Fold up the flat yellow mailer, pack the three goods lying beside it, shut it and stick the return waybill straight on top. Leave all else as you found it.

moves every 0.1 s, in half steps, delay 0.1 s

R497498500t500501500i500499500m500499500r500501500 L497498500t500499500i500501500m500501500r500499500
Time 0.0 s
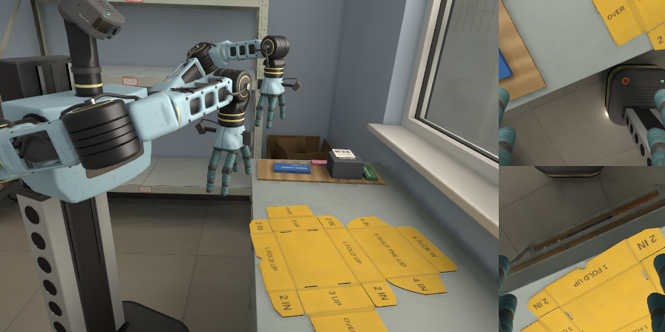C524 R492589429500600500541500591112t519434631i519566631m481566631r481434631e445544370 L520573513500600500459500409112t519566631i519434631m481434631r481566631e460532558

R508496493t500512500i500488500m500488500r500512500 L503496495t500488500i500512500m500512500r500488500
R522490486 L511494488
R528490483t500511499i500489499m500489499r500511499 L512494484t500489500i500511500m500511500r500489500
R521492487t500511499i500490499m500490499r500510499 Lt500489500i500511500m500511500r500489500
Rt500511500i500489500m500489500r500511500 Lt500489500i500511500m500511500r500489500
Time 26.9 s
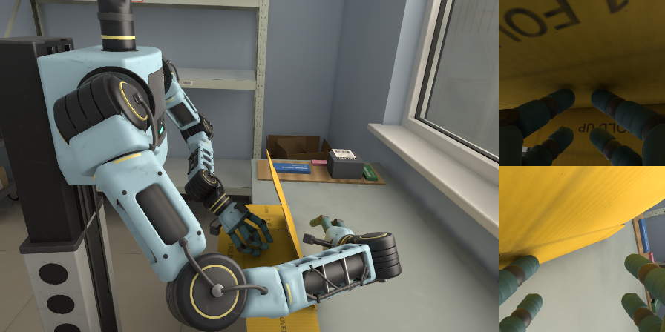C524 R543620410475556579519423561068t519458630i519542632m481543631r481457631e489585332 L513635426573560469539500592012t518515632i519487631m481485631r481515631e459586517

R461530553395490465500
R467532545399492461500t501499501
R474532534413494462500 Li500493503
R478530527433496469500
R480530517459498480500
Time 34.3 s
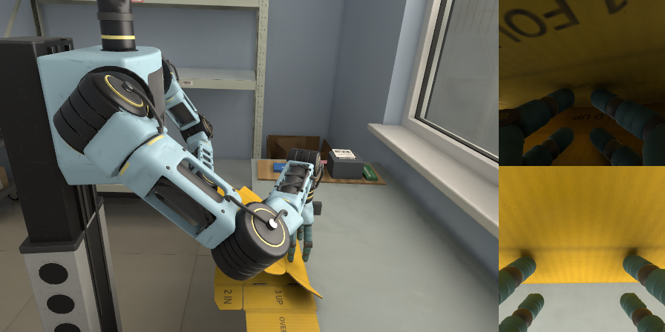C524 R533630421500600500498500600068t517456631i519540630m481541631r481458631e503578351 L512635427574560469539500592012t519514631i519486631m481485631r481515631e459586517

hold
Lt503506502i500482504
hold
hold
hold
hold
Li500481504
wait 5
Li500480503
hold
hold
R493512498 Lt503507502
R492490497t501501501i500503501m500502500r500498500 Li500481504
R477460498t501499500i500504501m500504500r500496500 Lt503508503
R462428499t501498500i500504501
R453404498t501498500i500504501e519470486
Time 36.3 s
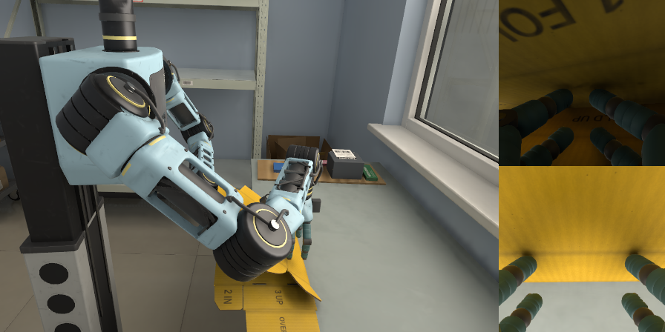C524 R531626421500600500498500600071t518456631i519543631m481544631r481456631e503578350 L513635427573560469539500592012t519513631i519485631m481485631r481515631e459586517

R453392498500500497500i500503500e535444483 Lt503509503r500499500
R459384499500500497500e546418483
R465380496499500496500i500500499e551402485 Lt503510502
R484378490499500493500i500499500e548388482 Li500482504
R504380483501500489500e541376477
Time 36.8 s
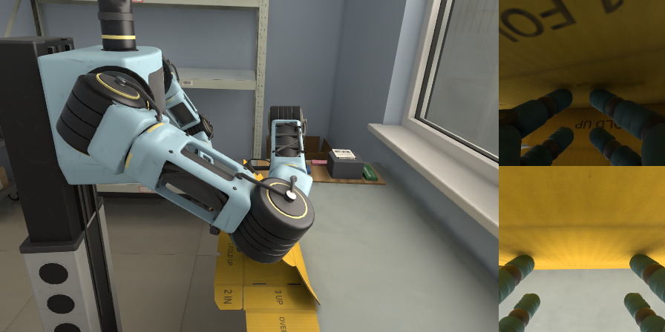C524 R523603420505600500498500600075t519454631i519546631m481545631r481455631e510566347 L513635427574560469539500592013t519514631i519485631m481485631r481514631e459586517

R530384477500500484500e531368468
R550392472501500483500e518380471
R573408474501500486500e507414478
R591428476501500492500e502446487 Lt502510503
R599440480505498496500e500466494 Li500481505
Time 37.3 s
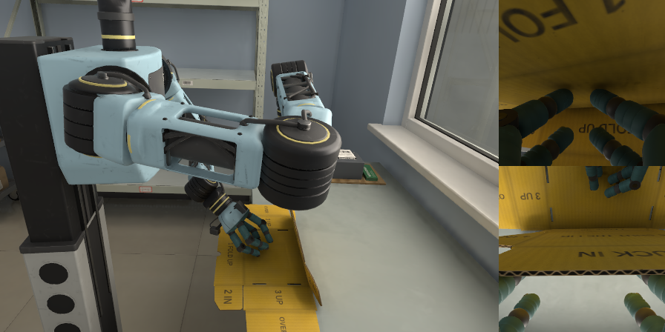C524 R531580416516599500498500600075t519454631i519545631m481545631r481455631e516542341 L513635427573560469539500592013t519514631i519485631m481485631r481514631e459586517

R598442481510498499500
R574430478523496499500
R550422475531494499500
R524438479527496498500
R511466488
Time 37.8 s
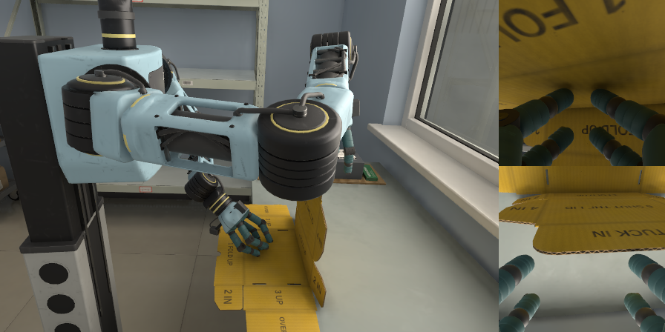C524 R547566412517598513496487599075t519454631i519545631m481545631r481455631e515537337 L512635427573560468539500592013t519515631i519486631m481485631r481514631e459586517

hold
hold
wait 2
Li500480504
hold
R503502500
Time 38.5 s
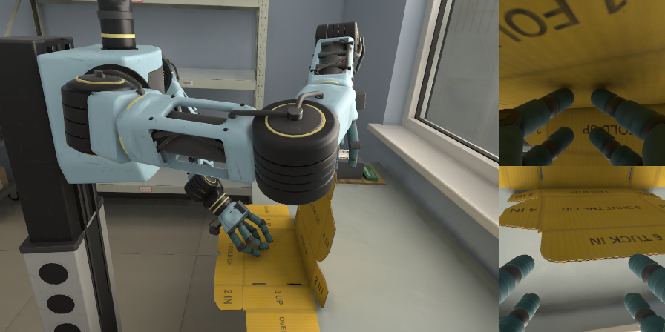C524 R548563411518597517495483598075t519454631i519545631m481545631r481455631e514536334 L512635427573560469539500592013t519515631i519486631m481485631r481514631e459586517

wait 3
R489496499 L500512503t503512502i500478503m500498500r500502500
R476492500 L500498503i500477503e510498502
R466488501 L500476503r500502500
R463486500 L500458503t502509501
R472488501 L498458501t500502500i500505499
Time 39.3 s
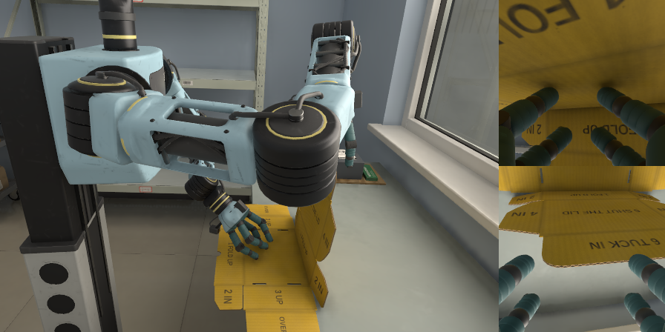C524 R546562411518597517496483598075t519454631i519545631m481545631r481455631e513536334 L512634427573562469539500592037t520522633i519469634m481484631r481516631e460585518

R482494500 L497474500t498493499i500515498
Lt498491498i500517497
hold
Lt499497499
Li500503499
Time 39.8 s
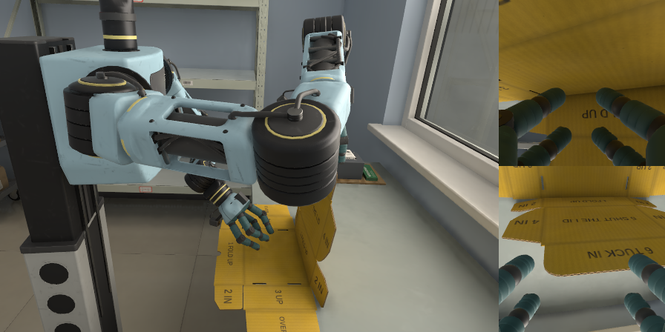C524 R542561411518597517495483598075t519454631i519545631m481545631r481455631e513536333 L513628427573561470539500592021t519518631i519480632m481483631r481516631e461584518

hold
hold
R494498500 L497500500
hold
hold
hold
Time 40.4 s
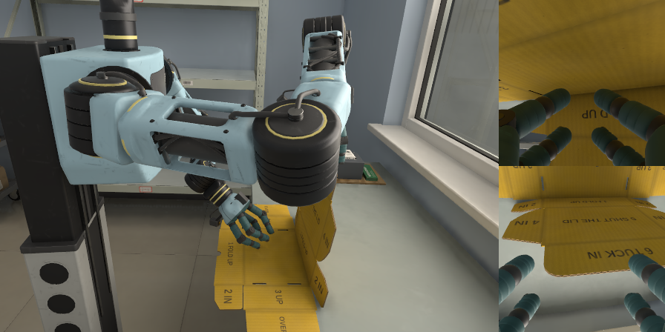C524 R542561411517597517495483598075t519454631i519545631m481545631r481455631e513536333 L513629427573561470539500592018t519517631i519483631m481483631r481516631e461584518

B499500500
B492503495
B479509486
R492498499500500500500 B465516475
B455521468
B451523466
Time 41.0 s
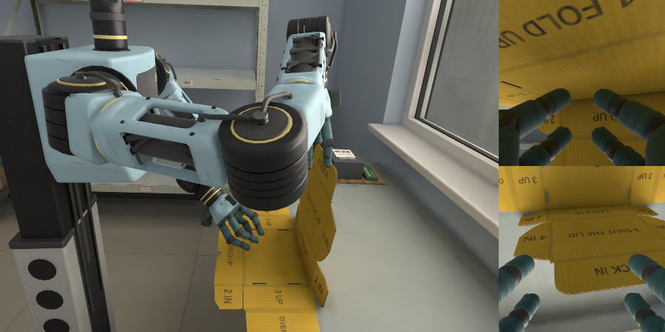C524 R535562408517597517499483599075t519454631i519545631m481545631r481455631e502536332 L506629426571562467542500591018t519517631i519483631m481483631r481516631e457584519

B455521469
B466515476
B481508486
hold
hold
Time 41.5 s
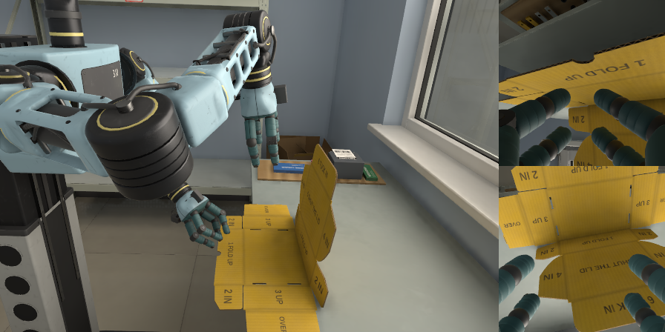C524 R510560406520597515508483598075t519454631i519545631m481545631r481455631e473536332 L484628426569561460551500586018t519517631i519483631m481483631r481516631e446584523

hold
hold
hold
hold
hold
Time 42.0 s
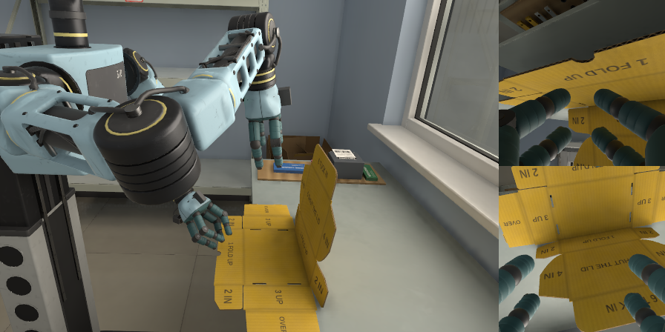C524 R512561405519597515508483598075t519454631i519545631m481545631r481455631e474536332 L485628425568561460550500586018t519517631i519483631m481483631r481516631e446584523

hold
R500500500
hold
hold
R505542509497498503500t500505500i500495500m500495500r500504500 L485512519497496497500i500501500m500501500r500499500
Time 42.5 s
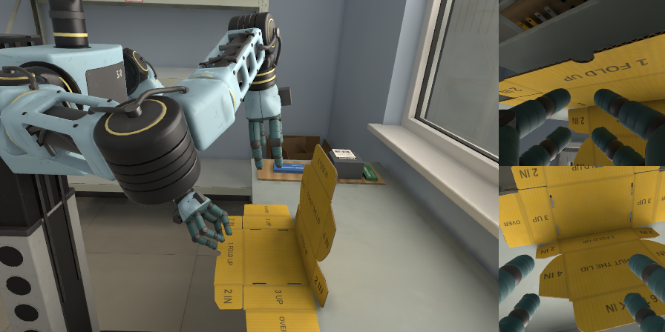C524 R512561405519597515508483598075t519454631i519545631m481545631r481455631e474536332 L485629425568561460550500586018t519517631i519483631m481483631r481516631e446584523

R516584515494496505500 L471524536498492494500t500494498i500509497m500509497r500491497
R523620523492494507500t500505500i500495500r500504500 L460536551496490493500t500498500i500502500m500502500r500498500
R524628524492494507500t500504500i500496500m500496500r500504500 L458538555496488493500t500493498i500510496m500511496r500489496
R523632523492494507500t500504500i500494500m500494500r500505500 L456538557496488493500t500502501i500498501m500498501r500502501
R523632523490494506500t500513498i500479497m500479497r500520497 L457538554495488491500t500501501m500497501r500504501
